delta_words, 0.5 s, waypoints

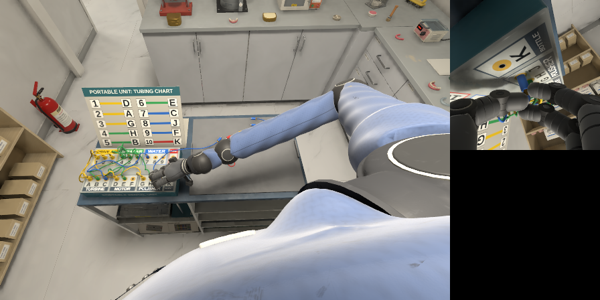R -288 816 381, -80 60 11, -41 -39 -82, 0, tips 0 -7 157, 15 12 162, -15 2 158. Base. Head -25 58. Camera 906, 0 85 52, 100 0 0

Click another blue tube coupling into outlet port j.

R right 10 up 12 tipaway 0 open 27t500483501i500511499m500522503 B500500500 E501500
